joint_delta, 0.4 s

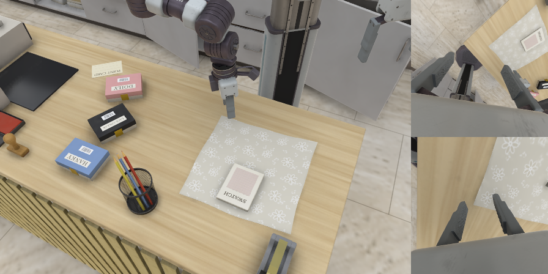R joints 52 77 -61 133 -82 -13 52, 336 -355 45, 10 8 -99, 100 0 10, 54. L joints 143 -12 -138 79 -35 61 -170, 513 -55 342, 0 0 -100, 0 -100 0, 104. Torso joints 807. Camera 1023 -510 795, -62 7 -78, 16 99 -4

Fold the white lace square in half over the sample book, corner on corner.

R570480373461497473387488 L500500500501500499500500
